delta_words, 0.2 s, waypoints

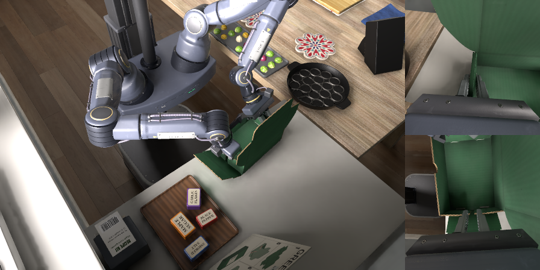R 75 968 604, 19 96 18, 70 0 -71, 20. L 242 999 742, 53 74 -41, -69 9 -72, 15. Base. Camera 1034, -1 82 58, 100 1 0

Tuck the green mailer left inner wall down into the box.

R left 1 down 7 tipleft 1 open 3 L right 1 down 14 tipaway 1 ccw 1 close 6 B500500500
